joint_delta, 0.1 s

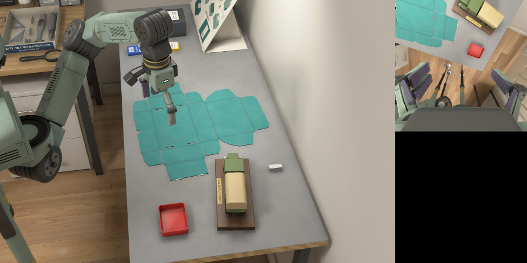R joints -42 122 53 98 48 115 103, 561 -126 357, 0 0 -100, 0 -100 0, 120. Torso joints 600. Base. Camera 217 -1008 1183, 33 64 -69, 88 -47 -2

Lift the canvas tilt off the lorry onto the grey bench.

R499501497501499500498500 B543510500
